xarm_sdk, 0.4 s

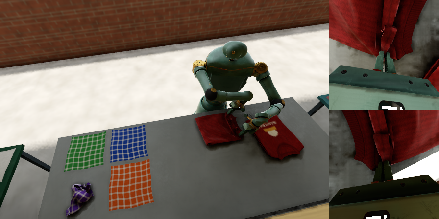R 375 42 841, 12 -39 -91, 25 -87 41, 4. L 580 102 842, 12 -38 -92, -25 88 -40, 6. Base. Camera 1253 -369 1955, -61 -10 -78, -11 99 -4
right.set_servo_cartesian([374.6, 41.7, 841.3, 155.6, -0.4, 16.4])
right.set_gripper_position(30)
left.set_servo_cartesian([579.8, 101.6, 842.0, -156.4, 0.4, -163.8])
left.set_gripper_position(48)
base.move(0.0, 0.0, 0.0)

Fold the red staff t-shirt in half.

right.set_servo_cartesian([374.1, 43.0, 836.6, 154.8, -0.6, 16.8])
right.set_gripper_position(42)
left.set_servo_cartesian([579.4, 103.0, 836.9, -155.5, 0.2, -163.8])
left.set_gripper_position(47)
base.move(0.0, 0.1, 0.0)
